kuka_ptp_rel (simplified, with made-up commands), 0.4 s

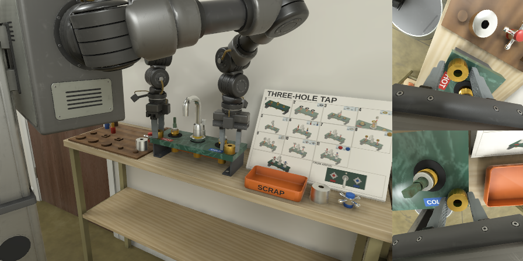R joints 103 17 -125 103 -57 5 -35, 505 -161 91, 0 0 -100, 48 -88 0, 40. L joints 98 14 -116 121 -66 -5 139, 406 116 90, 0 0 -100, 82 57 0, 50. Torso joints 759. Base. Camera -148 -742 434, 62 72 -31, 76 -65 1

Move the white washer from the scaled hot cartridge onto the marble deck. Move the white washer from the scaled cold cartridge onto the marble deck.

R: PTP_REL {A1 -0.02, A2 0.04, A3 0.01, A4 0.07, A5 0.00, A6 -0.09, A7 0.03}
R: GRIP(51.4)
L: PTP_REL {A1 -0.04, A2 -0.12, A3 0.03, A4 0.07, A5 -0.05, A6 -0.09, A7 0.19}
L: GRIP(50.8)
